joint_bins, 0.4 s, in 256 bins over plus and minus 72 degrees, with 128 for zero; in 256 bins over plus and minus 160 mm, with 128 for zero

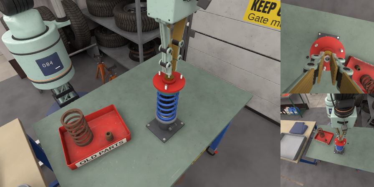R joints -16 41 86 0 54 -168, 860 236 343, 0 0 -100, 6 -100 0, 16. Torso joints 151. Camera 1141 -110 665, -56 43 -71, 66 75 -6

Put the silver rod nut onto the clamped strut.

128 129 129 128 126 128 12 128
